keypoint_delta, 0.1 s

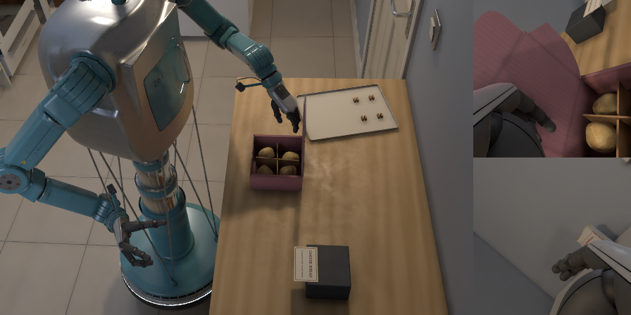R -272 1172 736, 97 -15 -21, -23 -8 -97, 96, tips 15 -12 123, 21 106 124, 4 106 125. L 92 1181 1140, 12 99 -1, -66 8 75, 32, tips 15 -14 124, 15 -79 126, 6 -44 74. Base. Camera 1309, -4 76 65, 100 5 0

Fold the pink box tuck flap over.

L498500491505500497496500501t500500500i500501500m500500500 B503492521
